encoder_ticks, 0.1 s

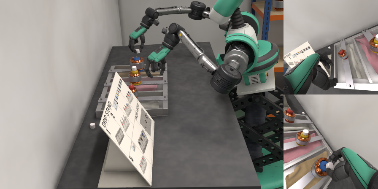R joints 121 21 -93 75 93 -61 18, 640 27 166, 1 1 -100, 78 63 1, 15, tips 15 34 123, 24 64 125, 5 64 124, -10 43 56, -22 42 51. L joints 128 89 -83 130 73 -103 71, 436 372 189, 1 0 -100, -79 -61 0, 39, tips 15 -20 124, 24 -74 126, 6 -74 125, -10 -40 66, -21 -39 59. Torso joints 148. Base. Camera 20 1769 845, 30 -84 -46, -95 -30 -7
3426,2290,994,2904,3108,1355,2248,15,15,34,123,24,64,125,5,64,124,-10,43,56,-22,42,51,3501,3065,1104,3530,2875,877,2851,39,15,-20,124,24,-74,126,6,-74,125,-10,-40,66,-21,-39,59,148,0,0,2048

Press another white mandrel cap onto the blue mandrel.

3435,2269,976,2885,3120,1367,2249,1,15,56,115,22,51,121,6,52,119,-10,43,56,-22,42,50,3503,3065,1106,3529,2877,875,2850,40,15,-20,124,23,-73,126,6,-74,125,-10,-40,66,-22,-39,60,147,0,0,2048
